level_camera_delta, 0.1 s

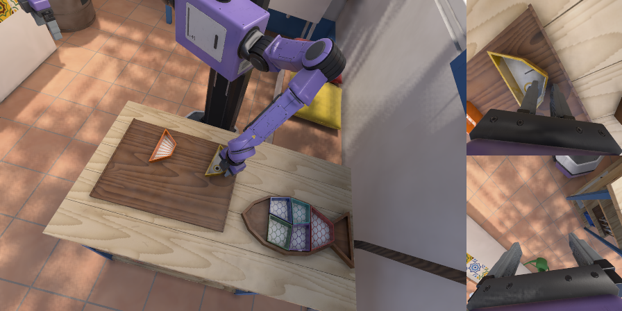R -575 657 864, 0 100 0, 77 0 -63, 94. L 129 839 435, -8 99 12, 58 14 -80, 26. Base. Camera 879, 16 85 51, 98 -19 0

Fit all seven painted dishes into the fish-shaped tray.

R500500500 L500500500499500499474 B500500500
